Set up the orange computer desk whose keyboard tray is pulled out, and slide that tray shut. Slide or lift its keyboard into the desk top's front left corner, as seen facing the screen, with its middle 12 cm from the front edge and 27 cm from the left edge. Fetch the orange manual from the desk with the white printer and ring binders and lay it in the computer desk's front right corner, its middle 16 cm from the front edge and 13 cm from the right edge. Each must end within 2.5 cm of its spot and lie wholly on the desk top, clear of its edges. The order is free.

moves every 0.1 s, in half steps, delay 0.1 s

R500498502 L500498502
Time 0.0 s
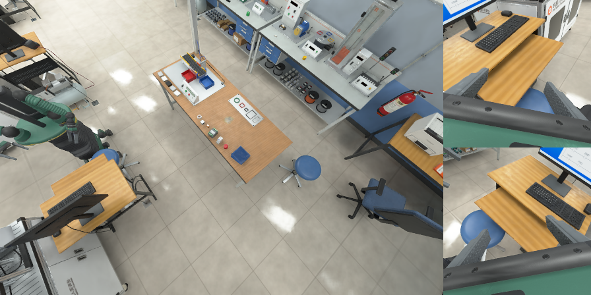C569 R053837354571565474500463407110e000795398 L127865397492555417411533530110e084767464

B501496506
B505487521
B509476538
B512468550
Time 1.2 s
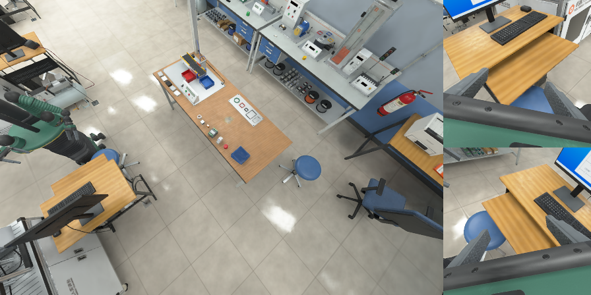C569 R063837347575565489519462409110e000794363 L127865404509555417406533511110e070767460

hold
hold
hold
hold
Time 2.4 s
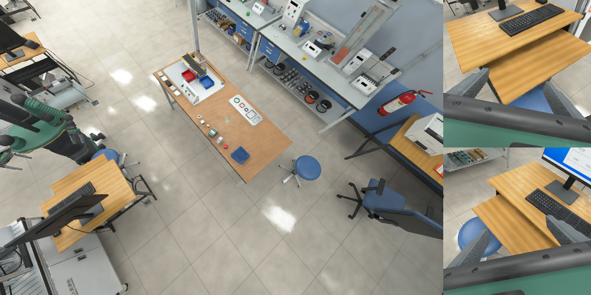C569 R066844332577562485506470405110e000792362 L134878397517559421403525497107e080770456

R522540405514526489500e561460483 L546584464507468514497
R522540403514526489500e563474469 L533584470507466514500
R520540403514526489500e558490457 L517586479507464516500
R518540403514526489500e552502448 L495588488507462516500
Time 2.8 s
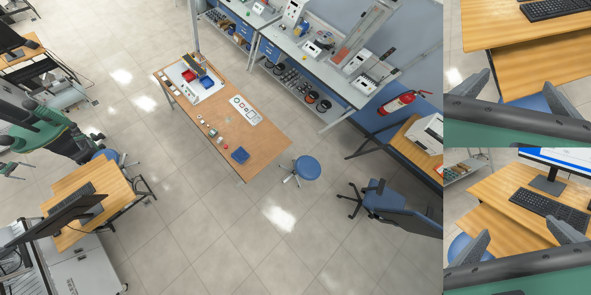C569 R071854311578558478487481403110e000785357 L142896389528564429404514475104e096778448

R518540405514526489500 L478588495507462516496
R520542405514526489500 L464592504507462518500
R520540405514526489500 L460590508507462516500
R518536413514524489500 L466580508507470512500e508558414
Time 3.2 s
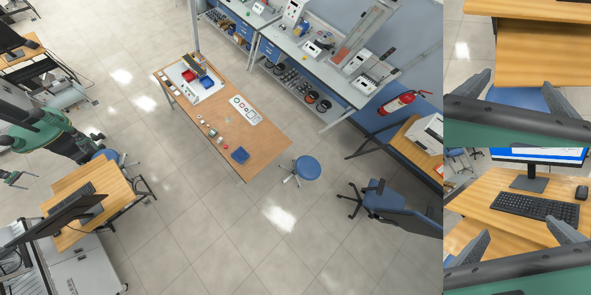C569 R075863290578555471469494405110e000788344 L137916388537572441413504450100e106788435

R517534423512520491500 L474572507504478510500e468560377
R517532423512520491500 L482566503504484508500e429572349
R516536415514524491500 L492564496502490504500e409592350
R518540407516526489500 L503560488502494500500e408600378
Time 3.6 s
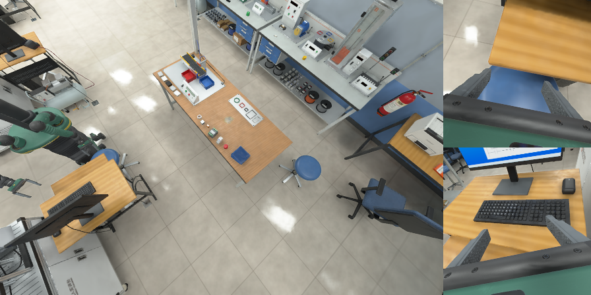C569 R079871273577553464455506411110e000796333 L132932389540576449422500438100e101802411

R522542407516526489500 L515550479e430586419
R522542407514524489500 L525536471500498500500e458560454
R522540409514524489500 L532522465e485532481
R522542413514524489500 L536510458
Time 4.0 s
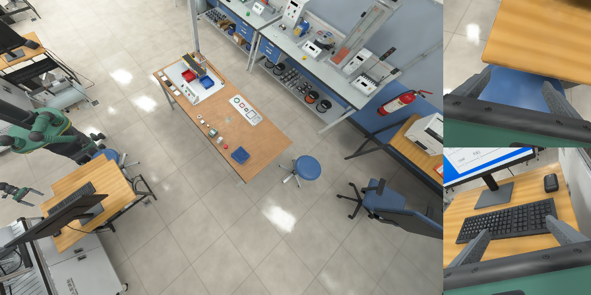C569 R083880254574552458442518420110e000807323 L135942384541577450423500436100e087819392

R522542419512522491500 L542502452
R523542429510518494500 L544500448
R521540441508514496500 L546496448
R522538455504510496500 L544496450
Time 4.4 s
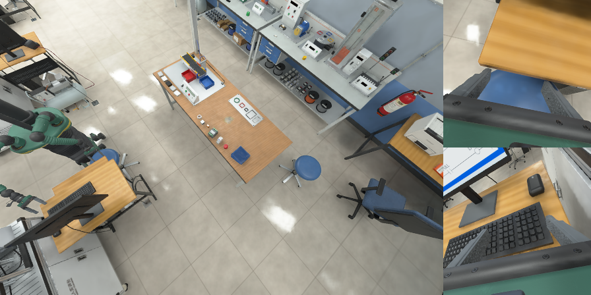C569 R088891235571552452432529432110e000820316 L145944373541577451423500436100e088820392

R523536469 L544494450
R521534477e538546496 L540496452
R517530483e538540496 L534496458
R513520487e524536499 L527496471
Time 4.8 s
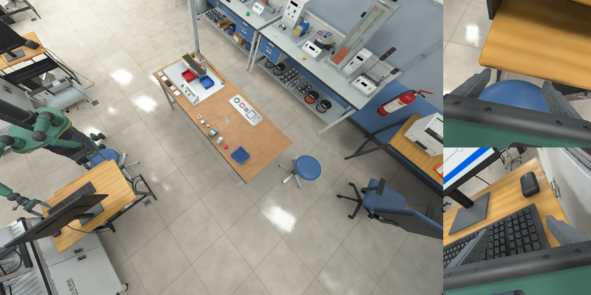C569 R092898228570552451431531435110e000831314 L153944363541577451423500436100e091821393

R508512494 L519496481
R504506498 L510496490
hold
hold
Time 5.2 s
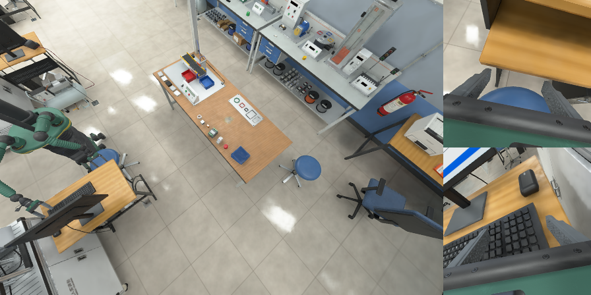C569 R095903226570552450431531435110e000836314 L158944358541577451423500436100e093822394

hold
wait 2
R498492504 L498496502
hold
R498492504
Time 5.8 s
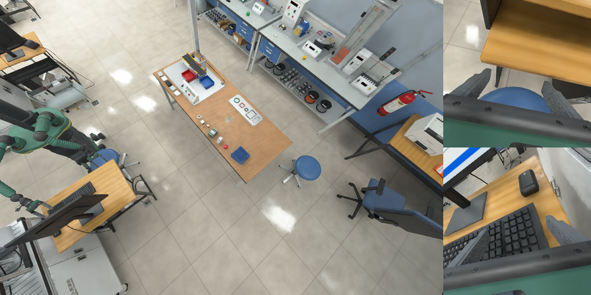C569 R094902226570552450431531435110e000836314 L158944358541577451423500436100e093822394

R500494504
hold
hold
L502496502
L504496498
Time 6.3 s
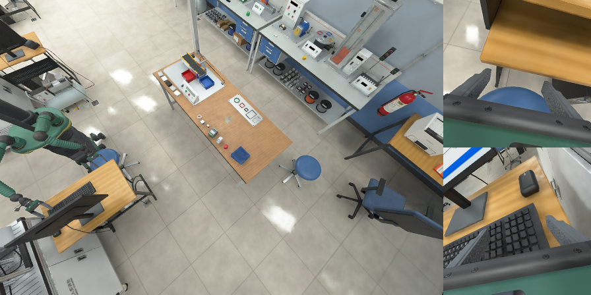C569 R094902226570551450431531435110e000836314 L158944358541577451423500436100e093822394

L506498494
L508498494
L508498494
L508496494
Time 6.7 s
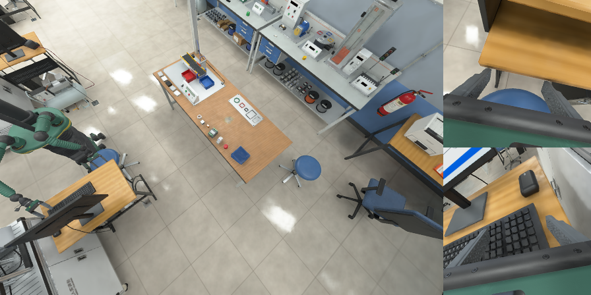C569 R094902226570552450431531435110e000836314 L159943356541577451423500436100e094822394

L508496494
L508496494
L506498494
L506498494
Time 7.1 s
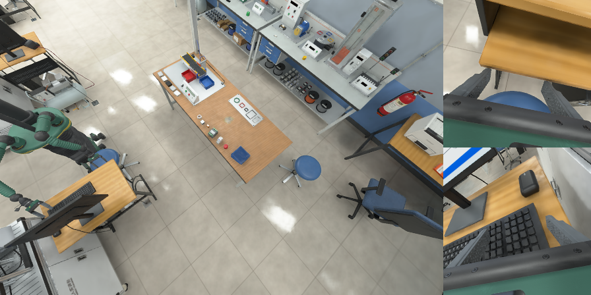C569 R094902226570551450431531435110e000836314 L161943354541577451423500436100e095822395

L506498494
L506498494
L510498490
L511498487
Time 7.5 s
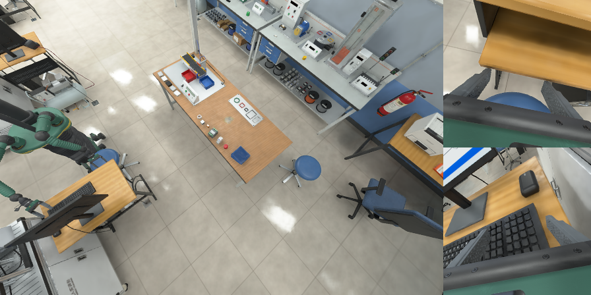C569 R094902226570551450431531435110e000836314 L161943354541577451423500436100e095823395

L500498500
hold
hold
hold
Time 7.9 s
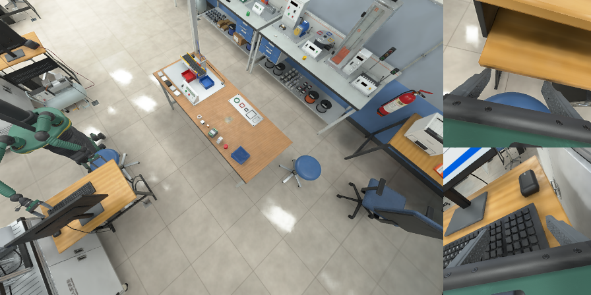C569 R094902226570552450431531435110e000836314 L161943353541577451423500436100e095823395

hold
hold
L494492506
L489480515
